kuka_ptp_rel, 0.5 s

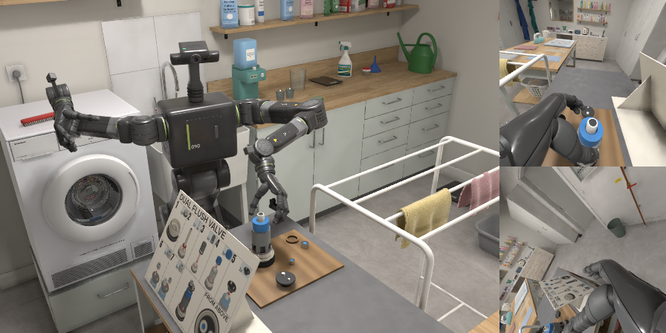R joints 94 133 -48 124 123 -60 94, 251 -449 415, 72 66 -22, 56 -74 -37, 96, tips 15 -12 123, 21 106 124, 4 106 125, -13 107 122, -28 104 102. L joints 104 26 -104 98 47 -59 133, 600 4 168, 32 -57 -76, -87 -50 0, 76, tips 15 -1 125, 24 -92 126, 6 -92 125, -10 -40 66, -21 -39 59. Torso joints 297. Base. Camera 1667 -505 902, -83 36 -43, 41 91 -3

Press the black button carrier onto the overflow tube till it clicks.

R: PTP_REL {A1 -0.05, A2 -0.17, A3 0.21, A4 -0.47, A5 0.16, A6 -0.26, A7 -0.15}
L: PTP_REL {A1 -2.13, A2 1.68, A3 -1.92, A4 -16.97, A5 10.37, A6 17.33, A7 -20.74}
L: GRIP(80.5)
SET_torso({t1 -2.1})
